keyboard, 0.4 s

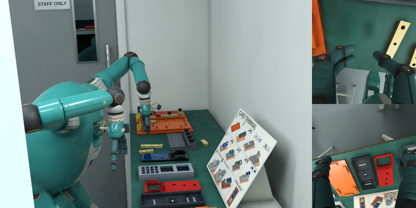R -157 549 1334, 0 100 1, 12 -1 99, 126, tips 0 -75 146, 12 74 147, -12 74 147. L -68 648 1958, 4 100 7, 12 7 -99, 35, tips 0 27 145, 12 -25 147, -12 -25 147. Base. Camera 720, -1 25 97, 100 4 0

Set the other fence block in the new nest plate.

L> a10 s91 k1 q1 j1
